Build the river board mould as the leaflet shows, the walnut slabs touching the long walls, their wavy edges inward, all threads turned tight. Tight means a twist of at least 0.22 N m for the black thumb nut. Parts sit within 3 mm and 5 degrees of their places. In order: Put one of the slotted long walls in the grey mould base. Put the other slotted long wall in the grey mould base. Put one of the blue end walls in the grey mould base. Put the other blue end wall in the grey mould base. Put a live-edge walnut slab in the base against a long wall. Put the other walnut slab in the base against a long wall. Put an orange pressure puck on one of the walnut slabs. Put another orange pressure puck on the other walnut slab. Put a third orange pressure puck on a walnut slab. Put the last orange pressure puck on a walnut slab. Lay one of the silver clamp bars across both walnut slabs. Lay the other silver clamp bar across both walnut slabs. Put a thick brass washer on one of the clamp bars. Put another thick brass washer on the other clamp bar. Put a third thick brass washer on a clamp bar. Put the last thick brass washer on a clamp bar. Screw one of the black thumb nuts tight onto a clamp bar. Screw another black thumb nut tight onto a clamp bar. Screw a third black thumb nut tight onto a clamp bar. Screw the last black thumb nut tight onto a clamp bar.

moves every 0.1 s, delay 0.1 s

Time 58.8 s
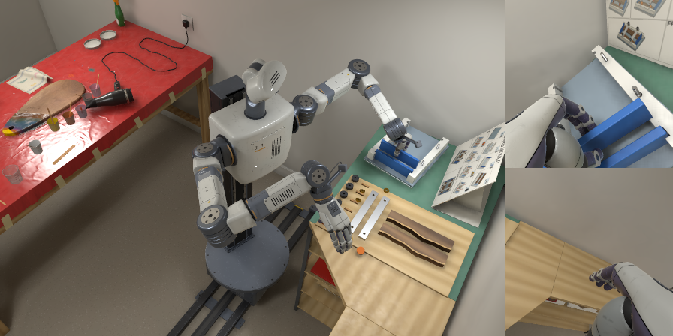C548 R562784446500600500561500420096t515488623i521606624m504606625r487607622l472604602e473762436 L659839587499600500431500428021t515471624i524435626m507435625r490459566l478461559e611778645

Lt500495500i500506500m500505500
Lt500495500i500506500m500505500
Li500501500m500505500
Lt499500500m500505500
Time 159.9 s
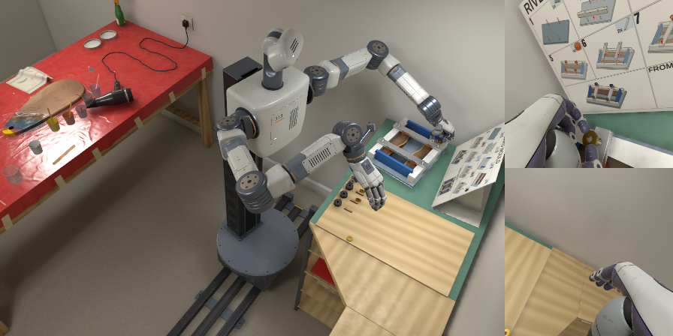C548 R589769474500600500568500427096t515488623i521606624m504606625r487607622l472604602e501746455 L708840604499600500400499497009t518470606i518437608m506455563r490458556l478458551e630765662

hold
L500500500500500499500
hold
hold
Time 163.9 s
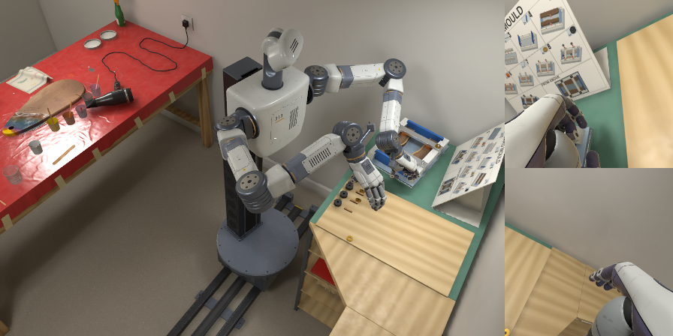C548 R589769474500600500568500427096t515488623i521606624m504606625r487607622l472604602e501746456 L652842548501600500401501516020t516478606i517428608m506456574r490460566l478460559e643769634

L451508453500505501500e504510439
L452507452500505500500
L450508451500505500500
L451507452500505500500e488515436
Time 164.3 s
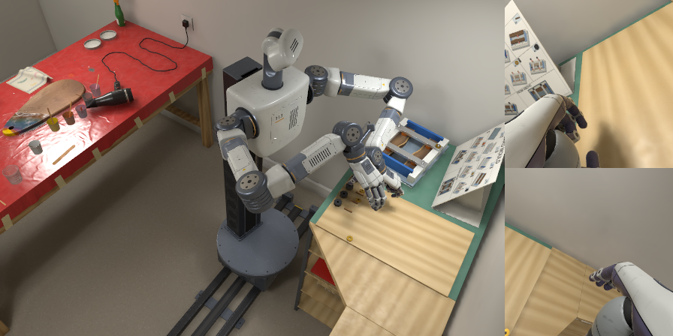C548 R589769474500600500568500427096t515488623i521606624m504606625r487607622l472604602e501746456 L632845528501600500403501523020t516478606i517428608m506456574r490460566l478460559e645774609

L451507453500505500500e483512437
L450507452500505500500e478512438
L451508453500505500500e473512441
L454509454500505500500e470511446
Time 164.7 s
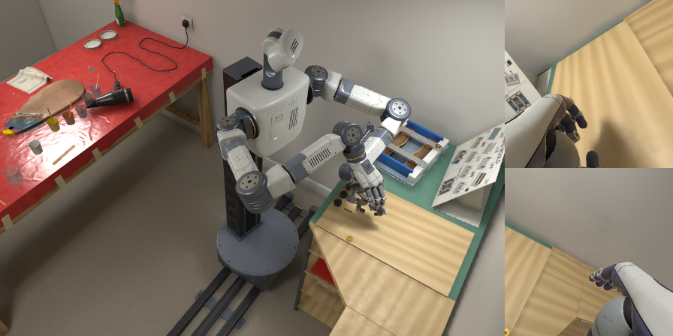C548 R589769474500600500568500427096t515488623i521606624m504606625r487607622l472604602e501746456 L611848509501600500405500530020t516478606i517428608m506456574r490460566l478460559e639779582

L457510458500504500500
L467511468500503501500
L479511480499502500500
L491507491499501500500
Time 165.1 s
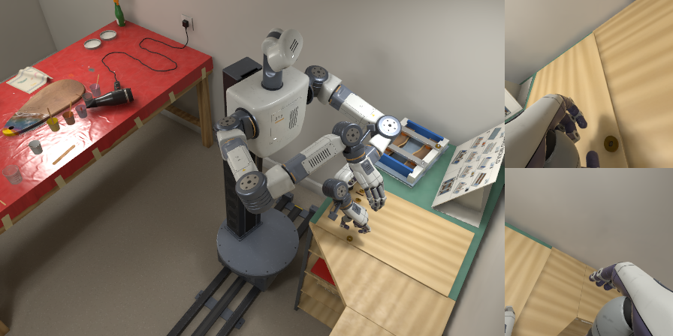C548 R588769474500600500568500427096t515488623i521606624m504606625r487607622l472604602e501746456 L596853493500600501406500535020t516478606i517428608m506456574r490460566l478460559e627784563

hold
hold
hold
L500505500
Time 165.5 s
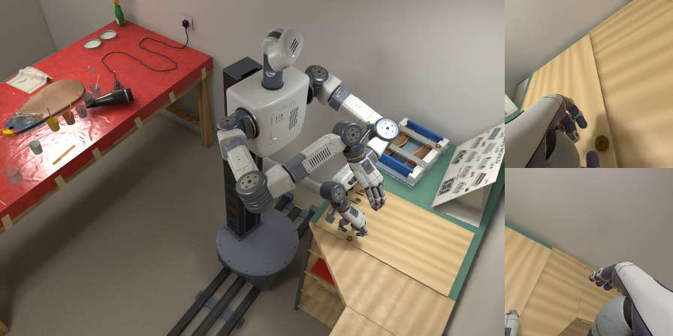C548 R589769474500600500568500427096t515488623i521606624m504606625r487607622l472604602e501746456 L594854492500600500406500535020t516478606i517428608m506456574r490460566l478460559e624786561

L501512499
L501518500
L501520500e497507500
L500517500
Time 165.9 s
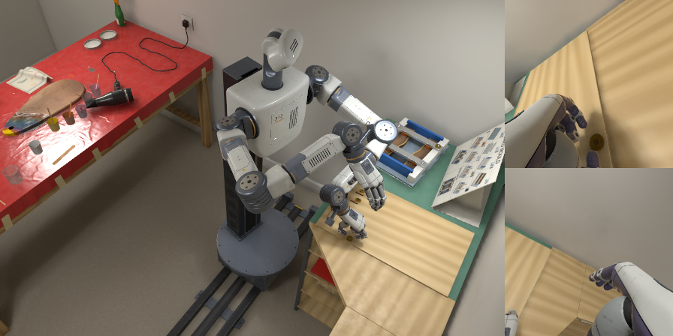C548 R588769474500600500568500427096t515488623i521606624m504606625r487607622l472604602e501746455 L595859491500600500406500535020t516478606i517428608m506456574r490460566l478460559e624788561

L500511500
L500506500
hold
hold
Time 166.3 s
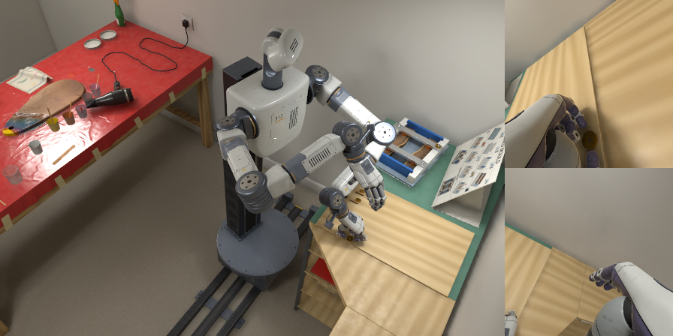C548 R588769474500600500568500427096t515488623i521606624m504606625r487607622l472604602e501746455 L595863491501600500406501535020t516478606i517429607m506456574r490460566l478460559e623790561

hold
Lt501495500i500504501
hold
Li501504501
Li500505500
Lt500499500
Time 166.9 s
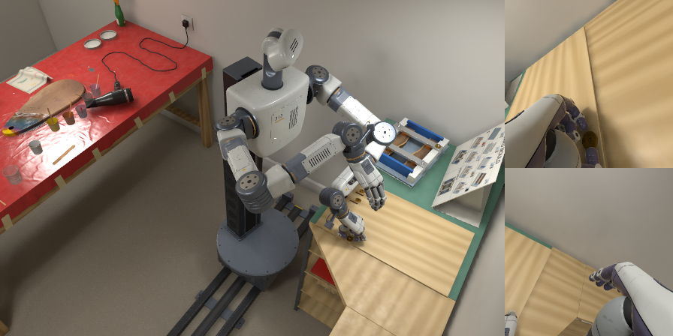C548 R588769474500600500568500427096t515488623i521606624m504606625r487607622l472604602e501746455 L595863491501600500406501535014t517473606i517432607m506456574r490460566l478460559e623790561

Lt500498500i500505500
Lt500497500i500504500
Lt500499500i500500501
Lt500499499i500501499m500500499r500500499
Lt500498499i500503499m500500497r500500497l501500498
